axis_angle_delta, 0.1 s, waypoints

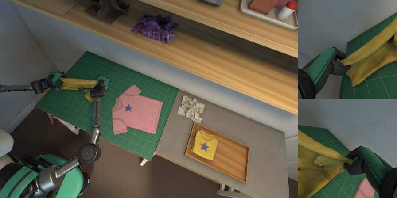R 796 -176 94, 33 15 -93, 88 33 36, 0, tips 18 46 121, 22 62 126, 4 60 124, -13 56 122, -27 58 109. L 708 91 71, 35 3 -93, -91 -20 -35, 0, tips 18 -46 121, 21 -61 126, 4 -59 125, -13 -53 122, -28 -55 109. Base. Camera 325 -625 1007, 48 9 -87, 39 -91 12

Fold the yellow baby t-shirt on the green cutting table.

right position: -1.2 -0.5 -0.4; rotation: 0.74 -0.63 0.23 0.5; gripper: 0.0; thumb: -0.1 1.4 -0.6; index: -0.2 -1.4 -0.5; middle: 0.0 -0.5 -0.2; ring: 0.0 0.0 0.0; little: 0.0 0.1 0.0
left position: -0.8 -0.2 -0.2; rotation: 0.30 -0.95 -0.01 3.1; thumb: 0.1 -1.5 -0.7; index: -0.1 1.7 -0.6; middle: 0.0 0.5 -0.2; ring: 0.0 -0.1 0.0; little: 0.0 -0.1 0.0
base: 0.0 0.0 0.0
